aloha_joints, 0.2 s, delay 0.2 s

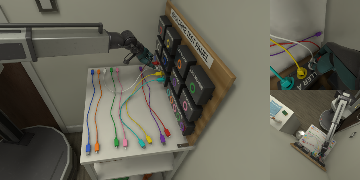R joints -31 81 252 4 -41 -108, 800 430 90, 83 -13 -54, -24 79 -56, 0, tips 17 38 121, 16 63 122, 7 33 71, -8 29 65, -17 31 57. Torso joints 646. Base. Camera 778 -288 644, -7 69 -72, 99 13 2
[-0.546, 1.413, 0.252, 0.077, -0.719, -1.878, 0.00, 0.017, 0.038, 0.121, 0.016, 0.063, 0.122, 0.007, 0.033, 0.071, -0.008, 0.029, 0.065, -0.017, 0.031, 0.057, 0.646, 0.000, 0.000, 0.000]

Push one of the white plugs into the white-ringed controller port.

[-0.537, 1.413, 0.262, 0.081, -0.717, -1.888, 0.00, 0.021, 0.072, 0.100, 0.023, 0.025, 0.105, 0.007, 0.033, 0.070, -0.008, 0.029, 0.063, -0.016, 0.031, 0.057, 0.646, 0.000, 0.000, 0.000]
